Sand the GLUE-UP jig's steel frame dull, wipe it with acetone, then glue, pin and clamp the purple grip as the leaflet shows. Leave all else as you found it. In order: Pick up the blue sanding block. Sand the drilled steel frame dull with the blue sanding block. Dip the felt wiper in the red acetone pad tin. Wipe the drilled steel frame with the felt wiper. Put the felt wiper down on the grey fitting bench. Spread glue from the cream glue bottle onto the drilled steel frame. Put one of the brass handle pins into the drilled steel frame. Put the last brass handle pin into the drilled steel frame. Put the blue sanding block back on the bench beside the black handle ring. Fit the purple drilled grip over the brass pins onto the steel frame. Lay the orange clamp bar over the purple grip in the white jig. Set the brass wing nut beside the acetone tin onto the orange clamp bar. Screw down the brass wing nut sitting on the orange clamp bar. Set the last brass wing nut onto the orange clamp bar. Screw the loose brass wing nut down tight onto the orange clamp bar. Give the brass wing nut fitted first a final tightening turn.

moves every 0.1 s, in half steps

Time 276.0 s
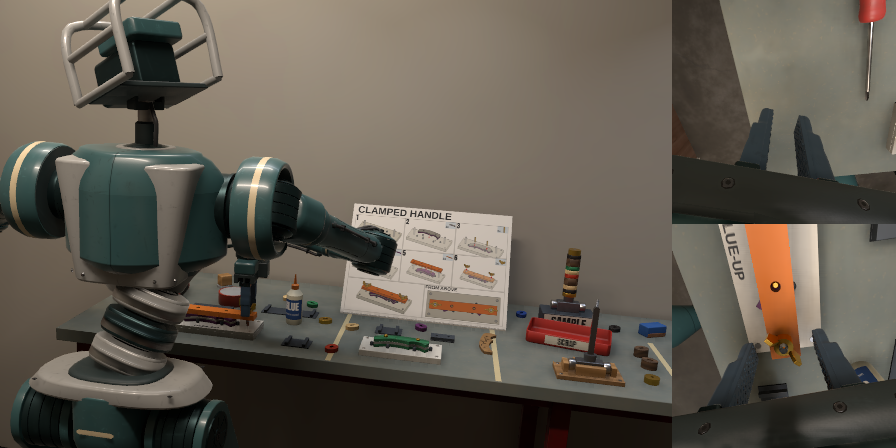C513 R457636620500600500509500600054e526589591 L369626658500600500587500450023e312584612

R500500500500456498500
R500500500500414498500
R500500502500402500500
R500500500500400500500e506476508
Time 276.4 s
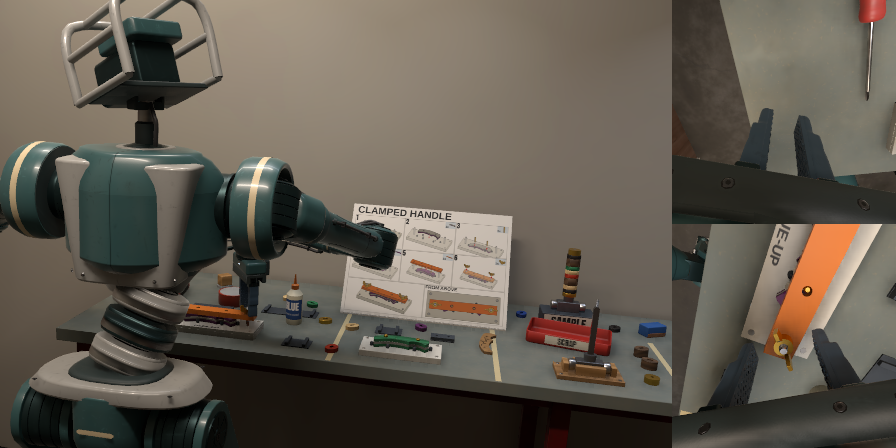C513 R457637620500600500449500586054e527587592 L369626658500600500587500450023e312584612

R500500500500398498500
R500500500500400498500
R500500500500398500500
R500500500500398500500
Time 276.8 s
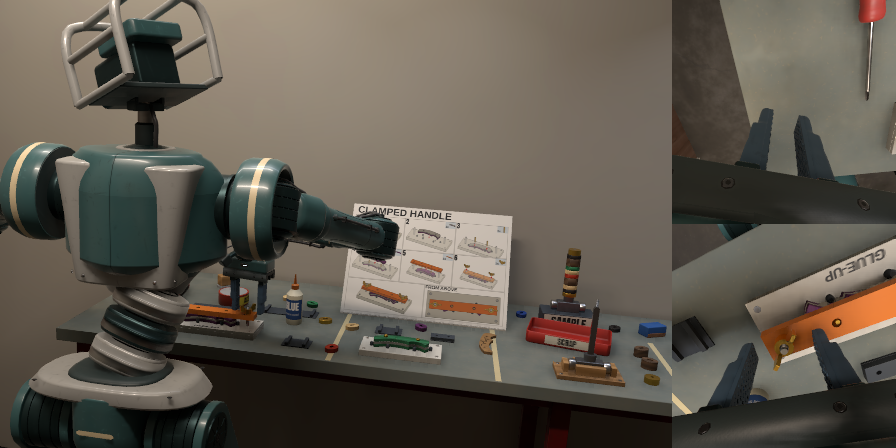C513 R457637620500600500403500525054e527582594 L369626658500600500587500450023e312584612

R500500500500398498500
R500498500500398498500
R500500500500400500500
R500500500500400500500e502480504
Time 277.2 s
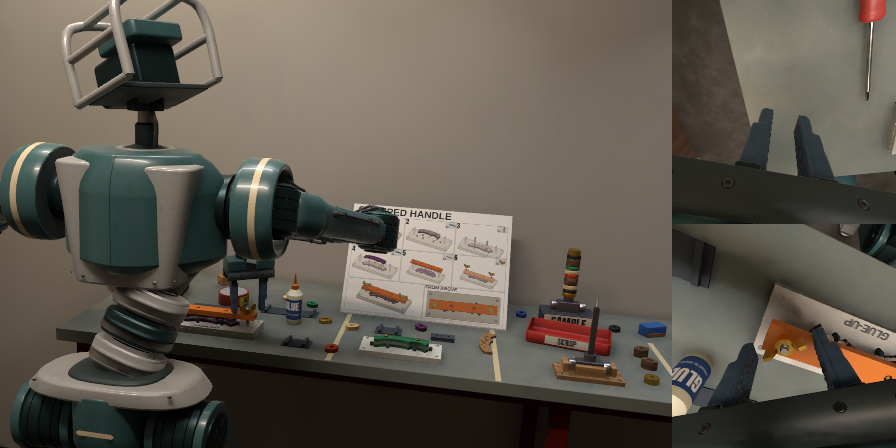C513 R457636620500600500409500459054e528579595 L369626658500600500587500450023e312584612

R500500500500398498500
R500500500500398498500
R500500500500400498500
R500498500500400500500
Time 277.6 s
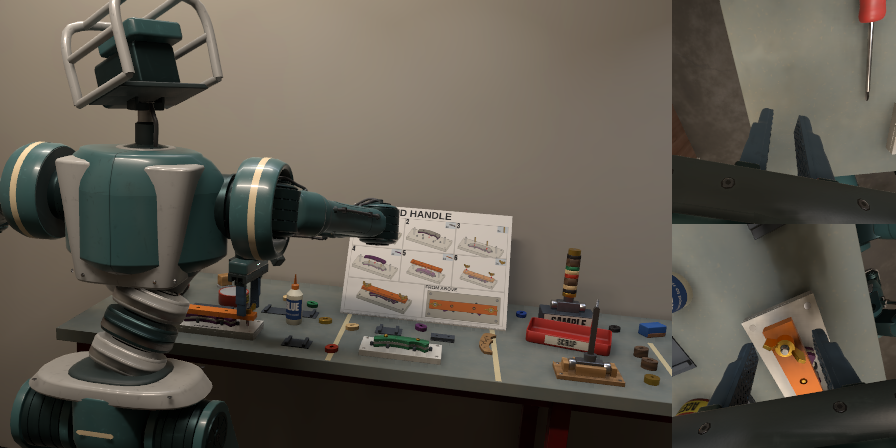C513 R457636620500600501473501404054e528575596 L369626658500600500587500450023e312584612

R500500500498400500500
R500500500500406498492
R500500500500442498500
R500500500500480500492
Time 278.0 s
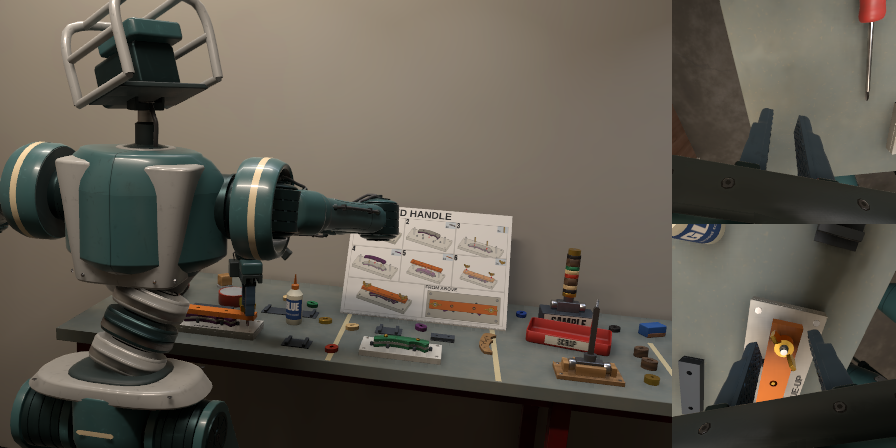C513 R457636620500600500528500404042e528573597 L369626658500600500587500450023e312584612

R500500500500498500492
R500500500500500500492
R500500500500500500492
R500500500500500500492
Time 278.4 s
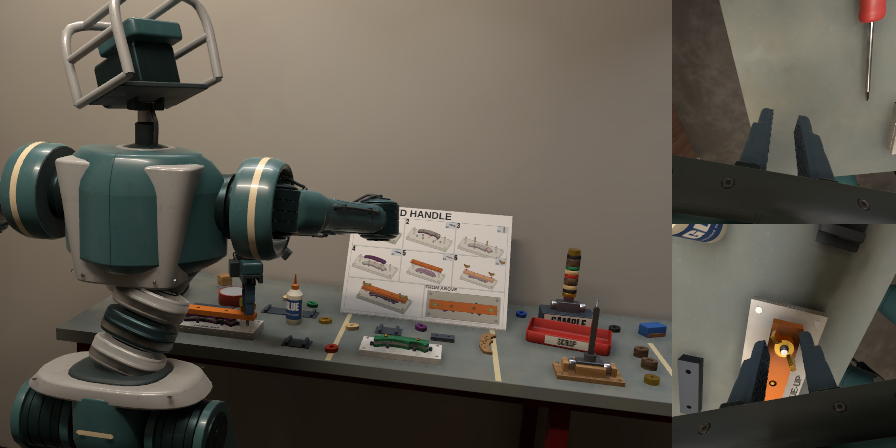C513 R457636620500600500528500404026e528573597 L369626658500600500587500450023e312584612

R500500500500500500492
R500500500500500500492
R500500500500500500492
R500500500500500500492
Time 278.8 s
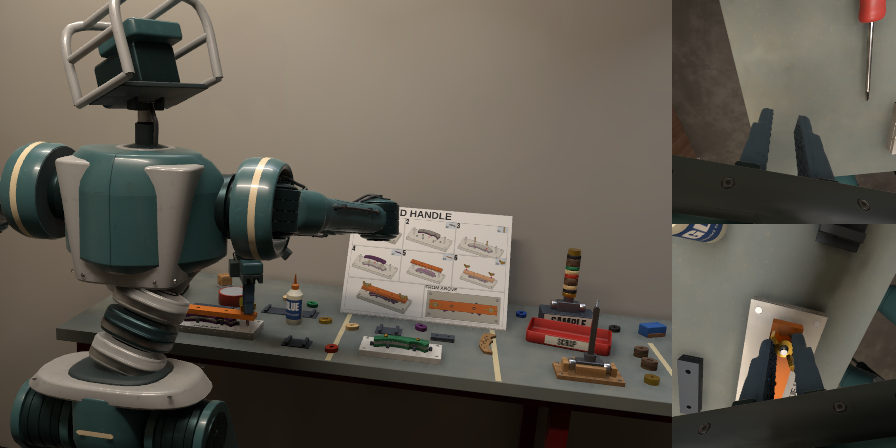C513 R457636620500600500528500404016e528573597 L369626658500600500587500450023e312584612

hold
R500500500500506500500
R500500500500532500493e498498502
R500500500500560502500
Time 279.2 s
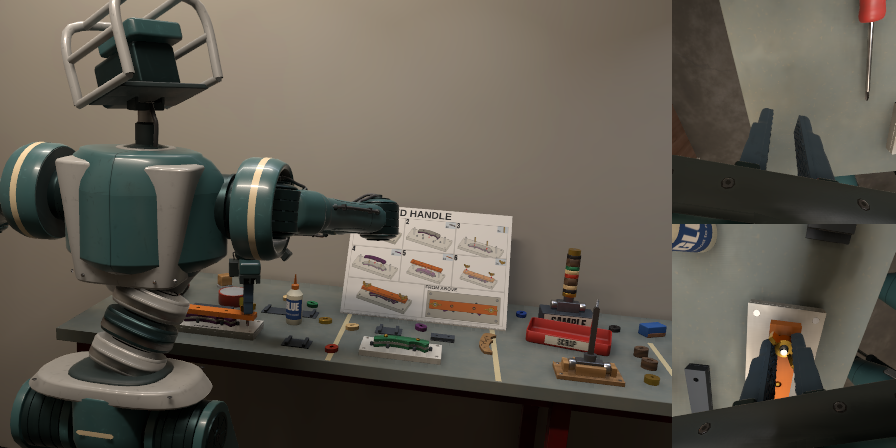C513 R457636620500600500518500402016e528572597 L369626658500600500587500450023e312584612

R500500500500572502500
R500500500500570500500
R500500500500546500500
R500500500502522500500
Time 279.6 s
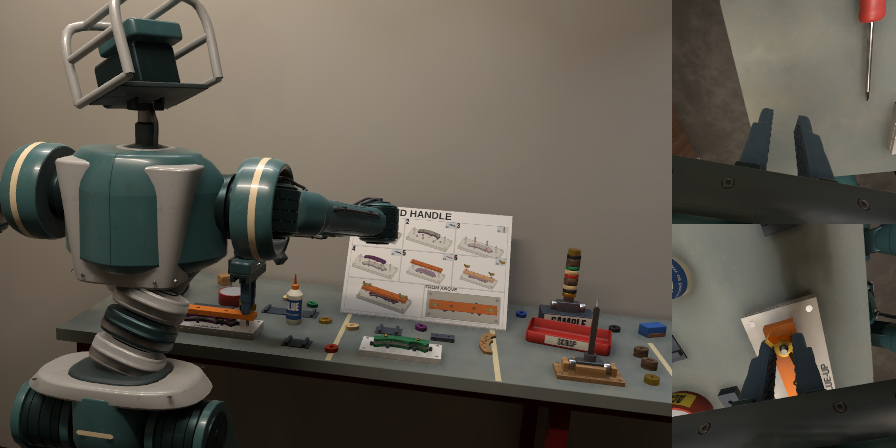C513 R457636620500600500476500403017e528574596 L369626658500600500587500450023e312584612

hold
R500500500500508500500
hold
hold
R500500500500496500523
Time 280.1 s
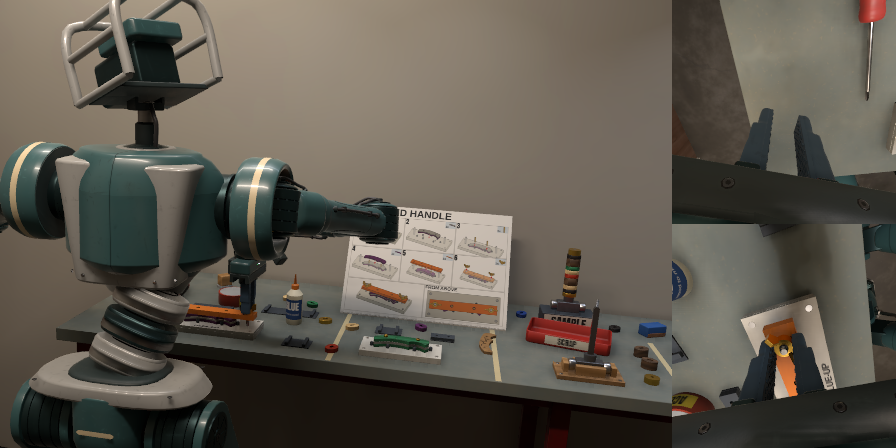C513 R457636620500600500474500403017e528574596 L369626658500600500587500450023e312584612

R500500500500486500500
R500500500500488500500
hold
hold
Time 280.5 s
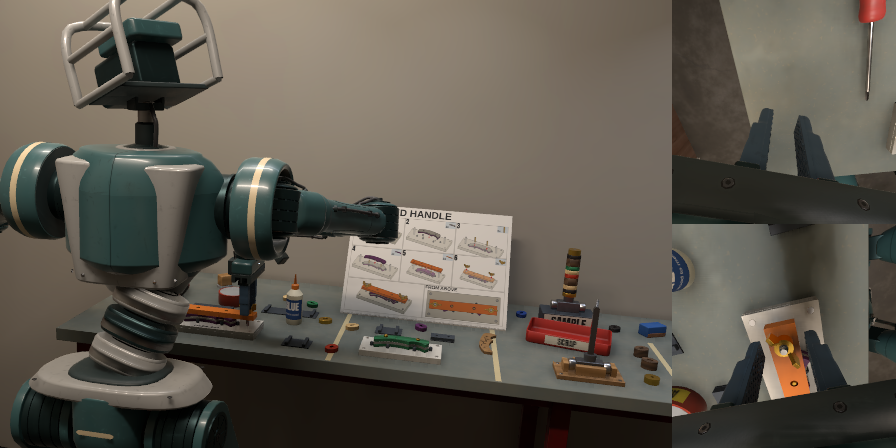C513 R457636620500600500482500402040e528574596 L369626658500600500587500450023e312584612

hold
hold
R498474500500498500500
R492452502500488500514
R470460504500458500500
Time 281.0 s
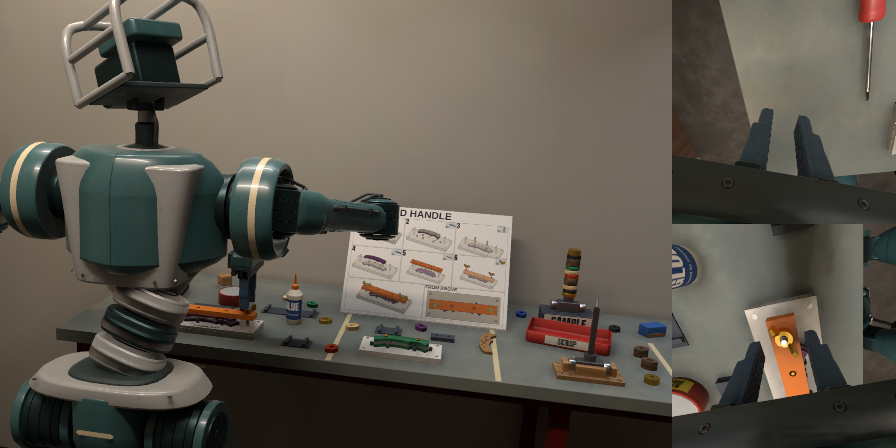C513 R456631620500600500486500401044e528572597 L369626658500600500587500450023e312584612

R449480509500430500500
R437492512500412500500
R433496512500404498500
R431498512500404498500
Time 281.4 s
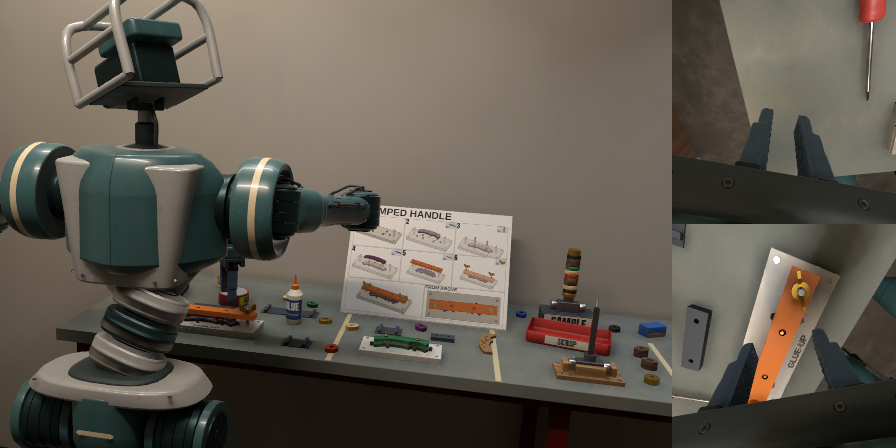C513 R445628622500600500539500408054e516569606 L369626658500600500587500450023e312584612

R431498512500402500500
R431498512500402500500
R431498512500400500500
R431498512500402500500
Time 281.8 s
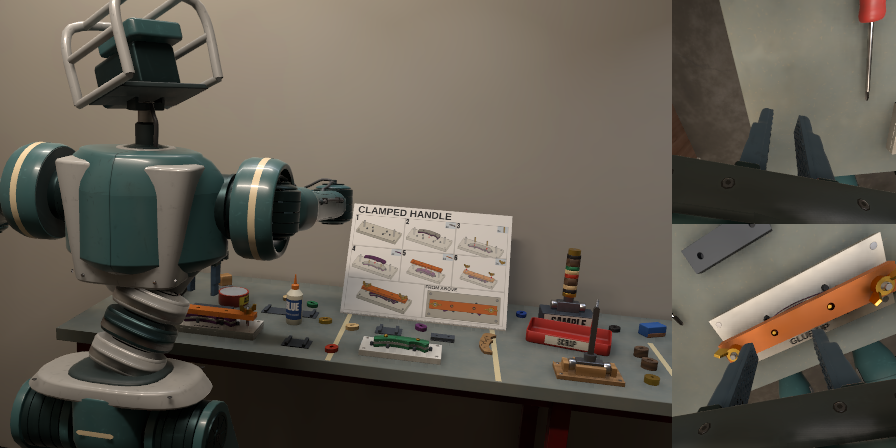C513 R428628625500600500595500468054e502568613 L369626658500600500587500450023e312584612

R433498512500404500500
R441508510500414500500
R453520509500430500500
R474536506502460500500
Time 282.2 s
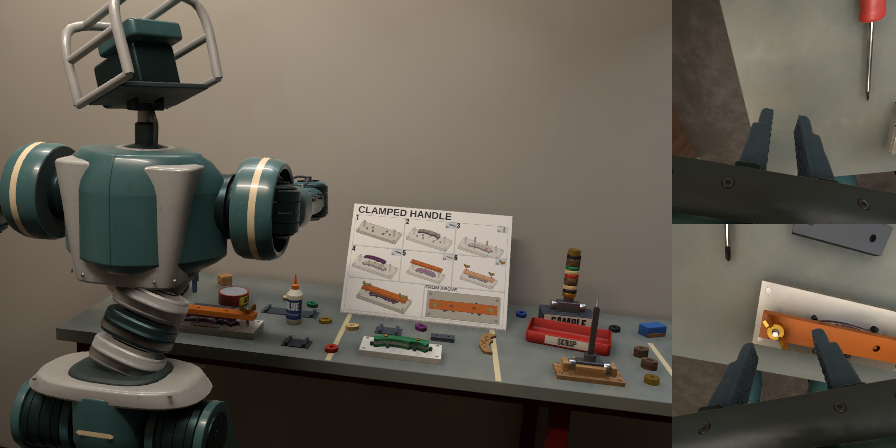C513 R415630628500600499595500532054e489568616 L369626658500600500587500450023e312584612

R490542503502486500500
R498530500
hold
hold
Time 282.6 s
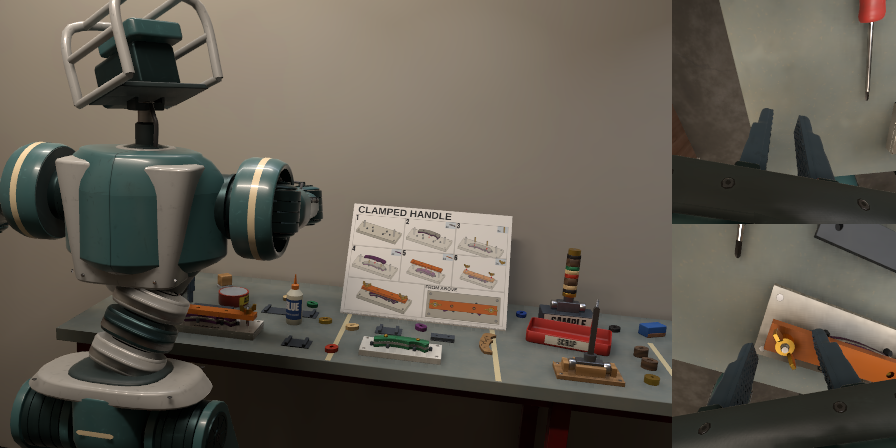C513 R413636628500600500592500538054e487571616 L369626658500600500587500450023e312584612

hold
R502500500
R504500498500500500492
hold
R502500500500500500492
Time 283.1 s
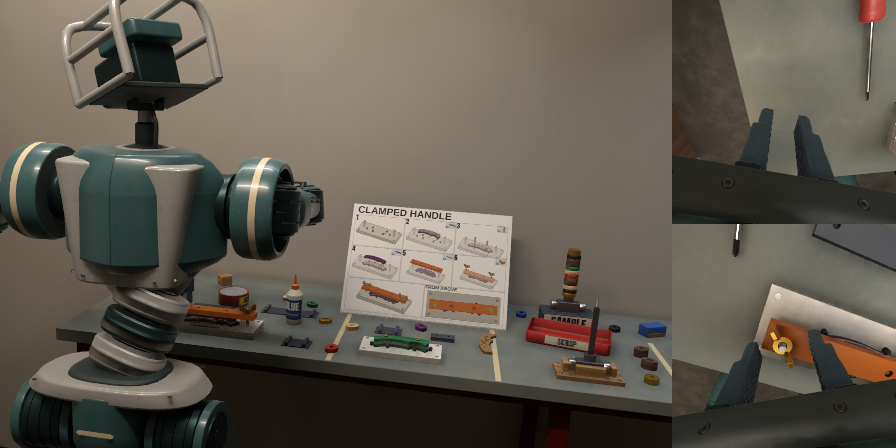C513 R414636628500600500593500538046e488570616 L369626658500600500587500450023e312584612

hold
R500500500500500500492
hold
R500500500500500500492
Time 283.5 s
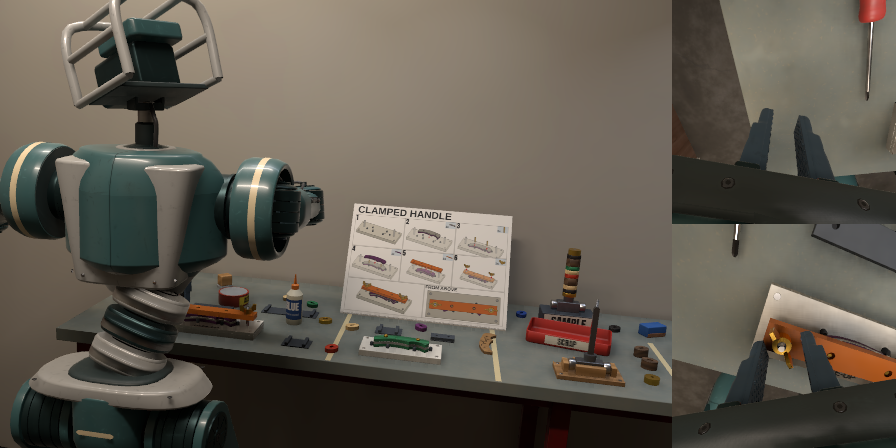C513 R414636628500600500593500538033e488570616 L369626658500600500587500450023e312584612

hold
R500500500500500500492
hold
R502500500500500500492
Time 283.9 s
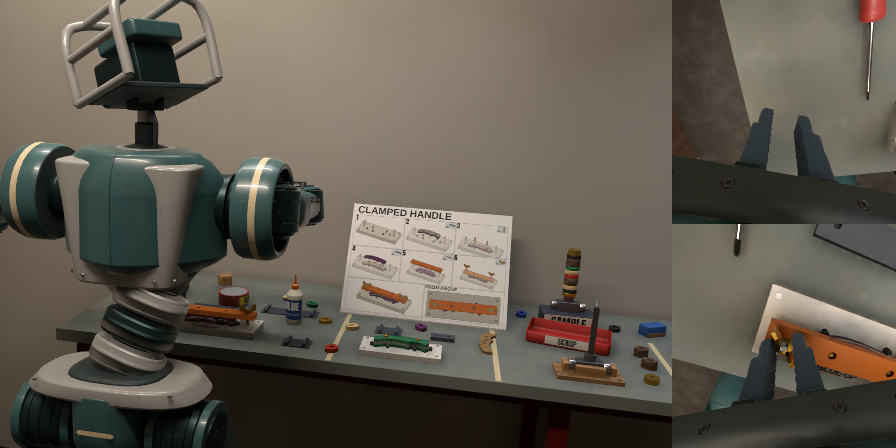C513 R414636628500600500592500538017e488571616 L369626658500600500587500450023e312584612

hold
R502500500500506500493
R502500500500540500500
R502500502500574500500
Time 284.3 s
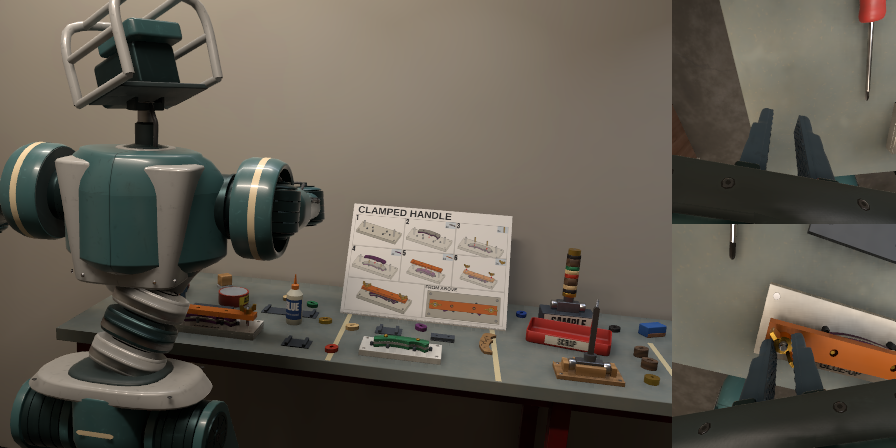C513 R414636627500600500597500526016e488571616 L369626658500600500587500450023e312584612

R502500502500588500500
R504500502500594500500
R504500502500594500500
R504500502500594500500
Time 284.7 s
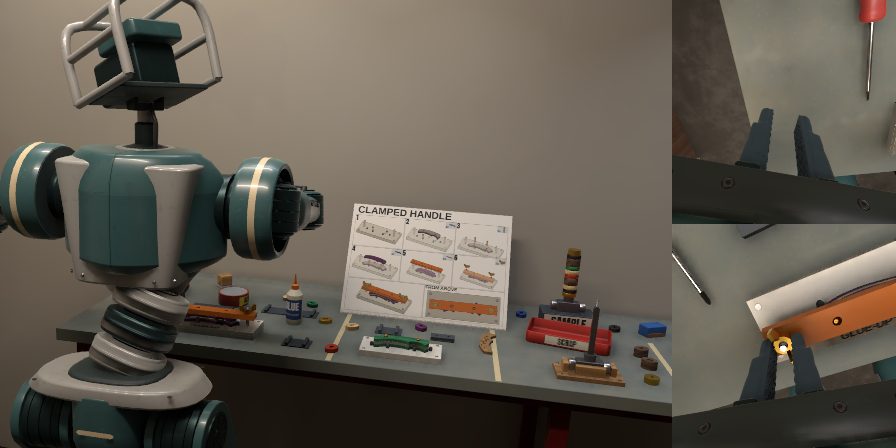C513 R413636628499600500591501459016e488573615 L369626658500600500587500450023e312584612

R506500502500594500500
R506500500500594500500
R506500500500594498500
R508500500498594498500
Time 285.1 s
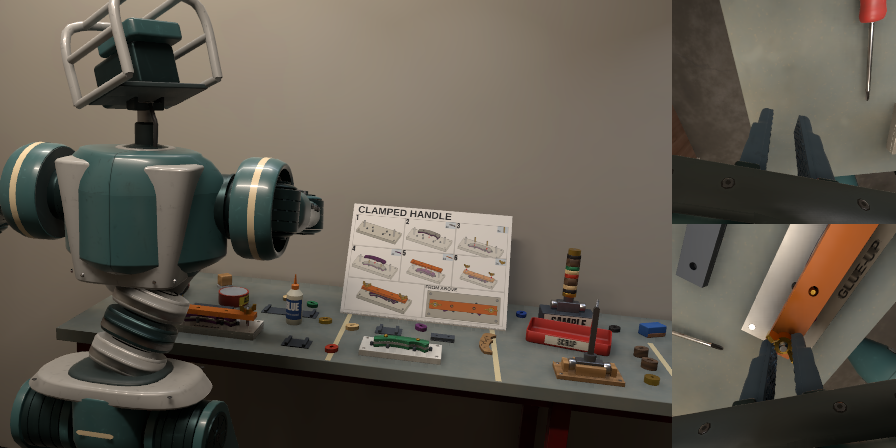C513 R413636628499600501544501410016e488576615 L369626658500600500587500450023e312584612

R508500498498594500500
R506500498500594500500
R506500498498596498500
R506500498498594500500
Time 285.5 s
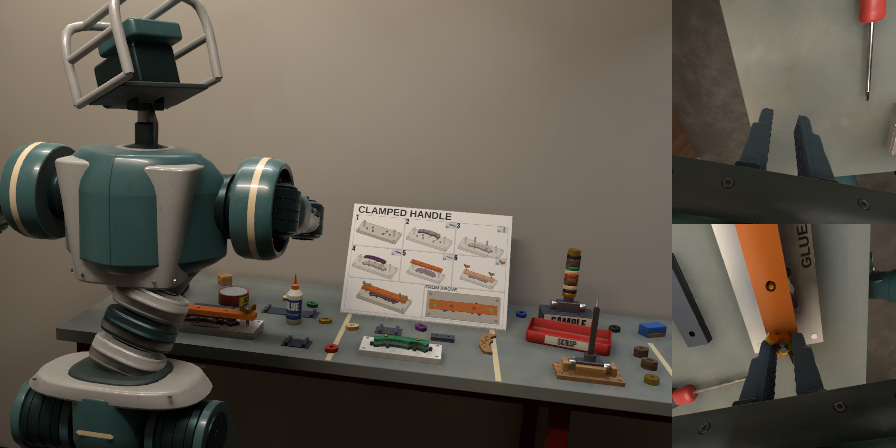C513 R413636628499600501476500403017e488579614 L369626658500600500587500450023e312584612

R506500496498594500500
R506500496498596500500
R506500496498596500500
R506502496498594500500
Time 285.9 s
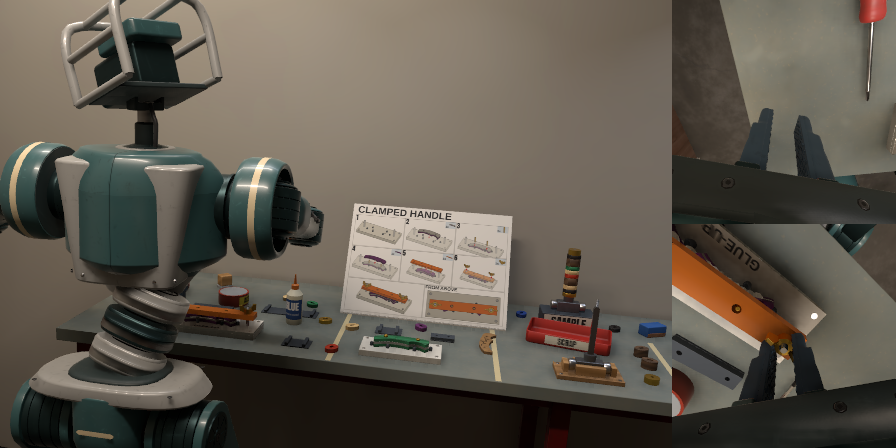C513 R413636628499600501419500441017e488582613 L369626658500600500587500450023e312584612

R506502496498594500500
R504502496498590500500
R504502496498558498500
R504502498500526498492
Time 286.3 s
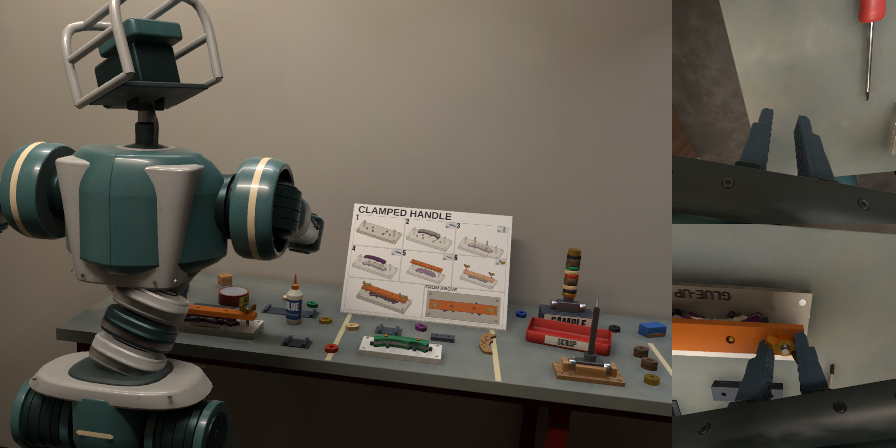C513 R414636628499600500400500491022e488585612 L369626658500600500587500450023e312584612

hold
R502502498498514500492
hold
hold
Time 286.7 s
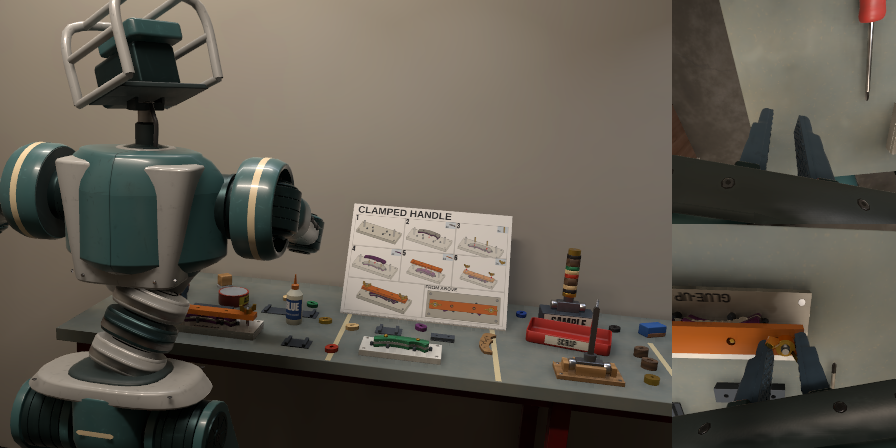C513 R414636628499600500400499492022e488585612 L369626658500600500587500450023e312584612

R502502500500498498517
R502502500500488498500
R500498500500490500500
hold
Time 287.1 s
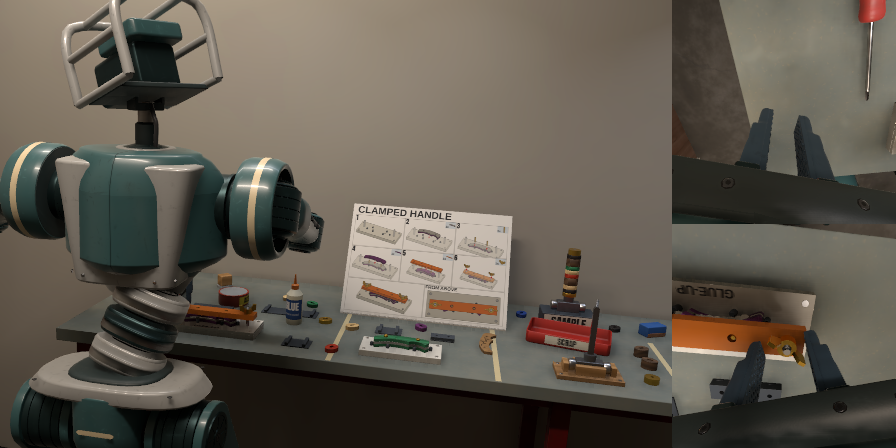C513 R414636628500600500401500485039e488585612 L369626658500600500587500450023e312584612

hold
R500500500500500500500
hold
R500496500
R500476498
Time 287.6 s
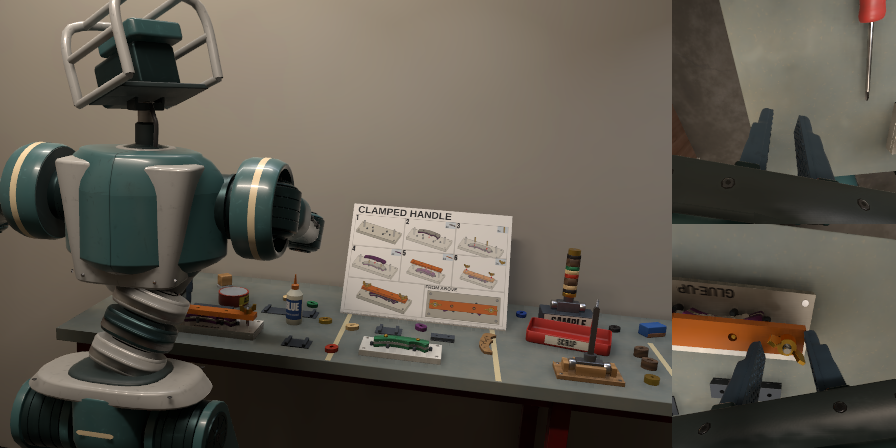C513 R414635628500600500401500485039e488584612 L369626658500600500587500450023e312584612

R502452492500500500530
R512440473
R521436449e524458507
R526436435e534442508
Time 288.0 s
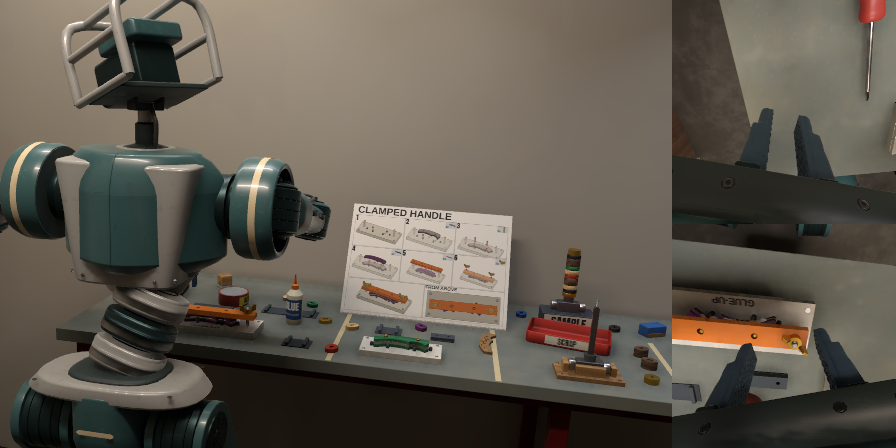C513 R417621620500600501401500485062e491578614 L369626658500600500587500450023e312584612

R528440430e530440506
R526448435e524448503
R521458447e516444503
R512478471e510464501
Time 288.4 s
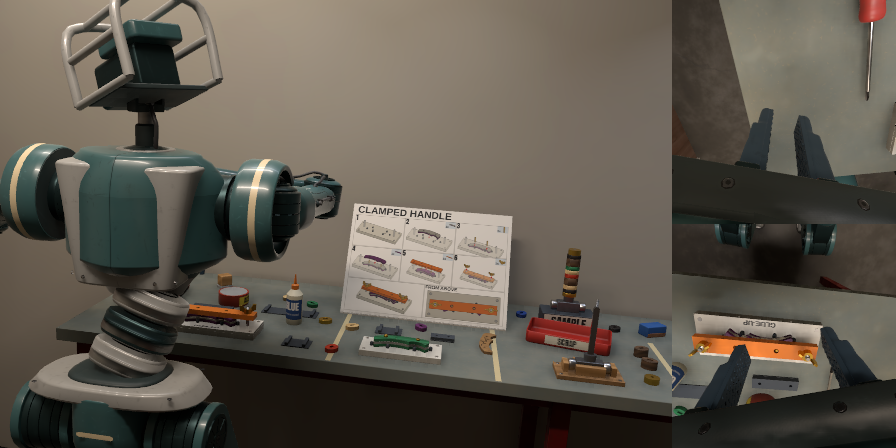C513 R422611607500600501401500485069e497565615 L369626658500600500587500450023e312585612

R503494490e502488500
R500500498
hold
hold
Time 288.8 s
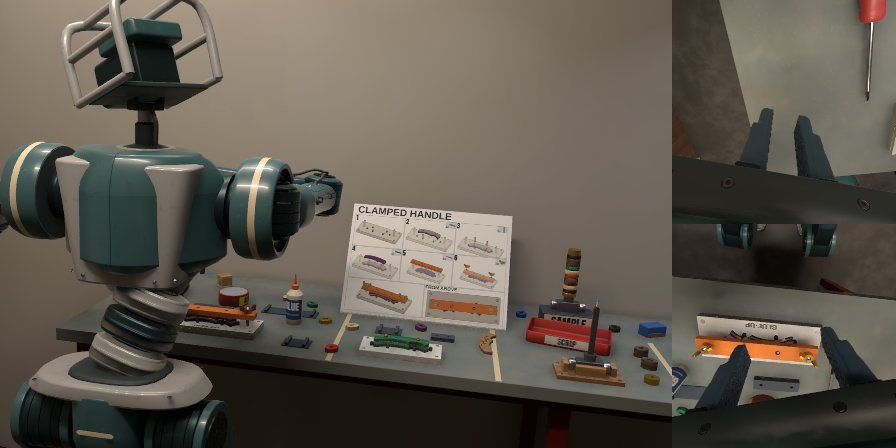C513 R423611607500600500401500485069e497564615 L369626658500600500587500450023e312584612

hold
hold
hold
hold
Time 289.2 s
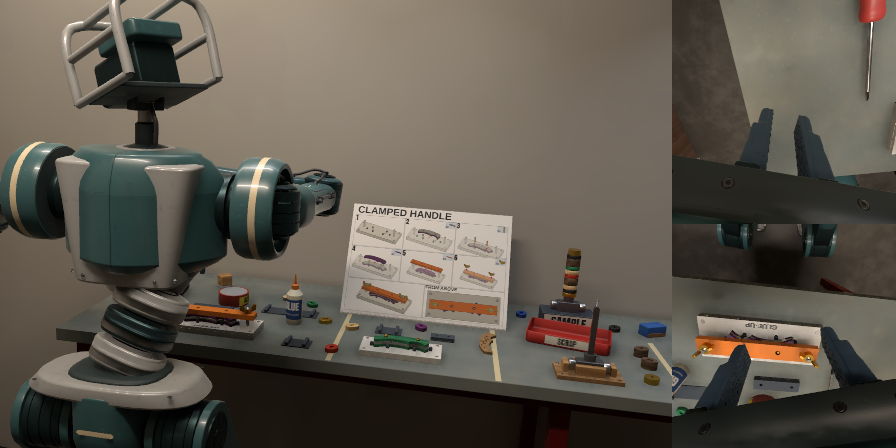C513 R423611607500600500401500485069e497564615 L369626658500600500587500450023e312584612

hold
hold
hold
hold
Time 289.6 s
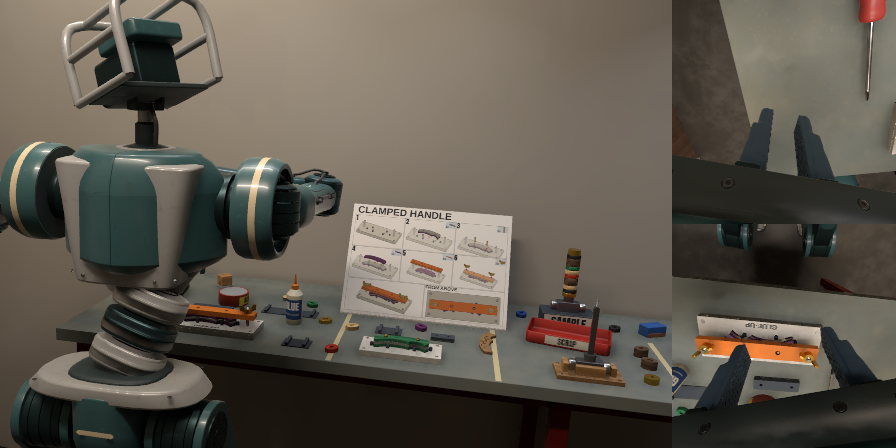C513 R423611607500600500401500485069e497564615 L369626658500600500587500450023e312584612

done
